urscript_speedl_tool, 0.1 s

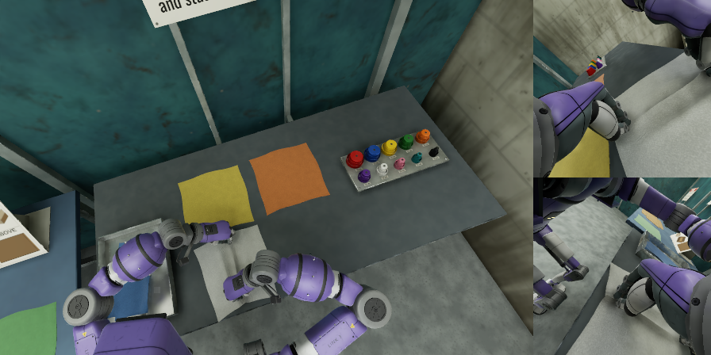R -154 967 94, 0 100 0, -95 0 -30, 0, tips 16 42 122, 24 53 125, 6 51 124, -10 43 56. L -206 968 268, 15 99 5, -94 16 -29, 0, tips 15 -38 122, 22 -45 124, 5 -42 123, -10 -43 55. Base. Camera 989, -7 88 47, 100 8 0

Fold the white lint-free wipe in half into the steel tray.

speedl(in_tool([-0.009, 0.001, -0.027, 0.00, 0.00, 0.00]), a=5) # right
rq_move(255) # right
set_thumb([0.000, 0.000, 0.000]) # right
set_index([0.000, 0.000, 0.000]) # right
set_middle([0.000, 0.000, 0.000]) # right
set_ring([0.000, 0.000, 0.000]) # right
speedl(in_tool([-0.008, -0.007, -0.031, 0.00, 0.00, 0.00]), a=5) # left
rq_move(255) # left
set_thumb([0.000, 0.000, 0.000]) # left
set_index([0.000, 0.000, 0.000]) # left
set_middle([0.000, 0.000, 0.000]) # left
set_ring([0.000, 0.000, 0.000]) # left
set_base([0.000, 0.000, 0.00])
